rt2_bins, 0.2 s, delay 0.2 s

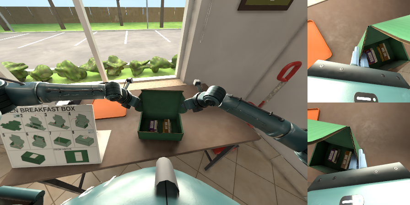R 543 -129 172, 55 30 -78, 47 -88 0, 3. L 539 131 170, 55 -30 -78, -48 -88 0, 3. Base. Head 5 42. Camera 112 7 570, 74 6 -67, 8 -100 0

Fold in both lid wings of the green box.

0 120 133 125 132 111 92 255 120 123 124 124 111 165 255 128 128 128 128 128
